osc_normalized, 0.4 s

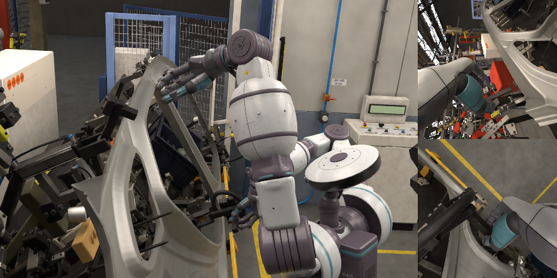R 497 -61 1190, 44 59 -68, -34 -59 -73, 16, tips 17 36 153, 30 72 155, 6 72 154. L 251 561 1911, 48 68 -56, -84 54 -6, 50, tips 22 -23 153, 30 -93 154, 6 -93 155. Camera -609 1303 2211, 65 -68 -35, -71 -70 5

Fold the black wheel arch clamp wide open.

[0.162, -0.329, 0.105, 0.066, 0.129, 0.247, 0.99, 0.000, 0.000, 0.000, 0.000, 0.000, 0.000, 0.000, 0.000, 0.000, 0.001, -0.001, 0.000, 0.000, 0.000, 0.000, 0.16, 0.000, 0.000, 0.000, 0.000, 0.000, 0.000, 0.000, 0.000, 0.000]
